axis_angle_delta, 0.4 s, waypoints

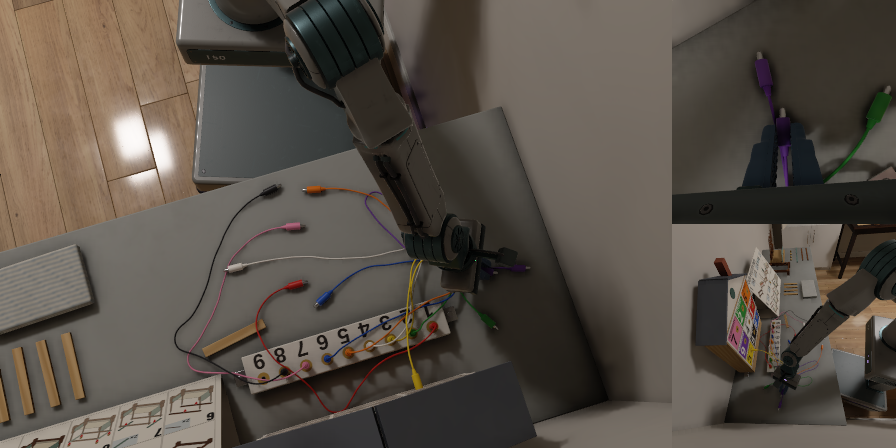R 523 398 19, 6 47 -88, 99 -13 0, 11. Camera 726 166 1309, -21 -1 -98, -3 100 -1

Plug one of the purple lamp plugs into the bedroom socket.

position: 0.0 0.0 1.0; rotation: 0.97 -0.23 0.00 0.6; gripper: 0.0
